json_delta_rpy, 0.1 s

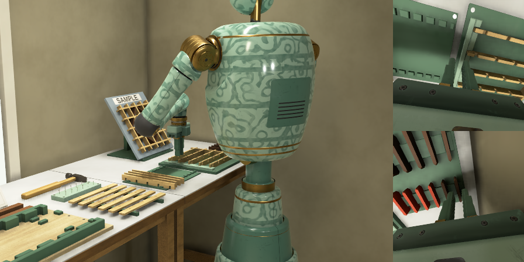R 484 -292 46, 4 -8 -100, 47 -88 9, 16. L 340 150 65, 0 -1 -100, 47 -88 1, 15. Base. Camera -1448 1177 569, 83 -52 -20, -53 -85 0

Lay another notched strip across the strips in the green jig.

{"left": {"position": {"x": -9.4, "y": 20.0, "z": -0.3}}}
